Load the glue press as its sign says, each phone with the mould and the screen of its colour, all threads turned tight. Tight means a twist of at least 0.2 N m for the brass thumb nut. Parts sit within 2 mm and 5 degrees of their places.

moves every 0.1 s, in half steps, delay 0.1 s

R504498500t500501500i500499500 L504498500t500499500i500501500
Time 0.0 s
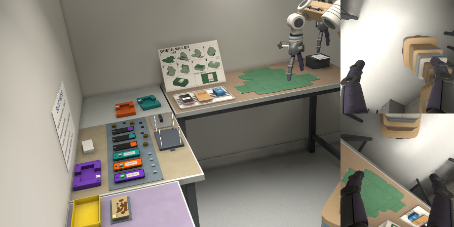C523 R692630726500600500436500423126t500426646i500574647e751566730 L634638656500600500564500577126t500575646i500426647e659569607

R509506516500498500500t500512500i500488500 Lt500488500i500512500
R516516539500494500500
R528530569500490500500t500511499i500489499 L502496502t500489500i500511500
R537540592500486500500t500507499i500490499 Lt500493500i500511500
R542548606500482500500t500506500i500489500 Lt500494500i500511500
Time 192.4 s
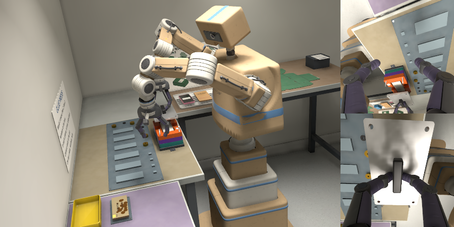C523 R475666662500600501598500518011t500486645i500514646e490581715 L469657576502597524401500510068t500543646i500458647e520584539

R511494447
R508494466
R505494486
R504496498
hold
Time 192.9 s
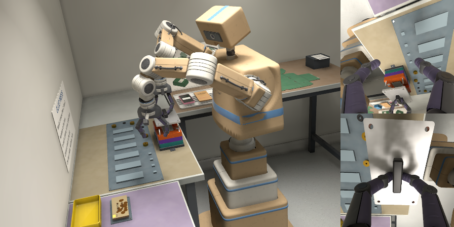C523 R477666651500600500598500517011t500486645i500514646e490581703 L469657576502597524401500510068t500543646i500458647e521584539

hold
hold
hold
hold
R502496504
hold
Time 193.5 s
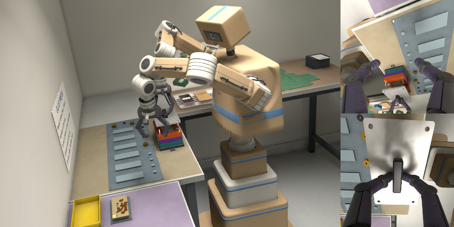C523 R477666651500600500598500517011t500486645i500514646e490581703 L469657576502597524401500510068t500543646i500458647e521584539

hold
hold
R502504502
R502516502500500498500
R502518502
R500514502
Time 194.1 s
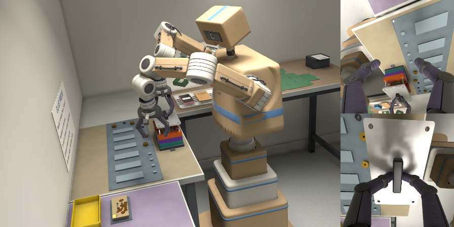C523 R477669651501600500598499517011t500486645i500514646e489582703 L469657576502597524401500510068t500543646i500458647e521584539

R502510502
R502508502
R502502502
R502498502
hold
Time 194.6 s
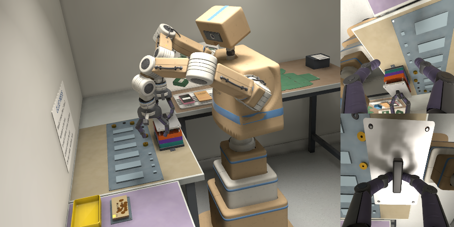C523 R476673651501600500598499517011t500486645i500514646e487585703 L469657576502597524401500510068t500543646i500458647e521584539

hold
hold
R502506502
R502516502
R504518502
R504514500
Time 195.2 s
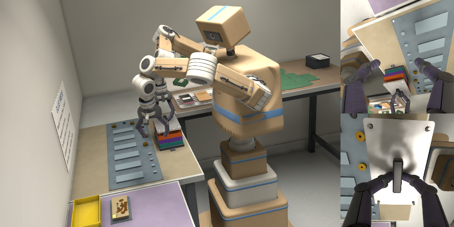C523 R476675651501600500598499517011t500486645i500514646e486586703 L469657576502597524401500510068t500543646i500458647e521584539

R502510500
R502508502
hold
hold
hold
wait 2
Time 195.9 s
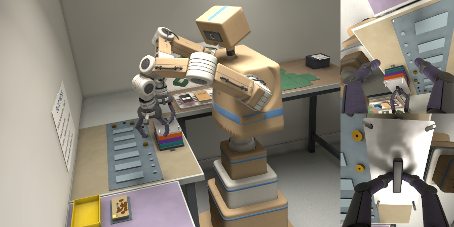C523 R477678651501600500598499517012t500486645i500514646e485588702 L469657576502597524401500510068t500543646i500458647e521584539

R502498502t500514494i500480491
Rt500499500i500499500
R502496502t500498500i500502500
R502490502t500496500i500504500
R502474502t500494500i500506500
R502462502t500494500i500506500
R502462502
R502468502
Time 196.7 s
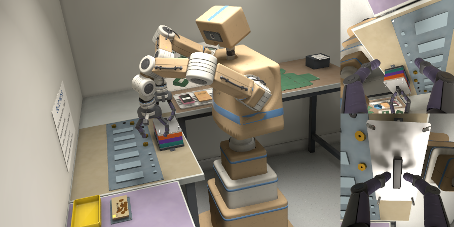C523 R477673651501600500598499517026t500478646i500521646e487585703 L469657576502597524401500510068t500543646i500458647e520584539

R502480502
hold
hold
hold
Rt500497501i500503501
Rt500485505i500515504
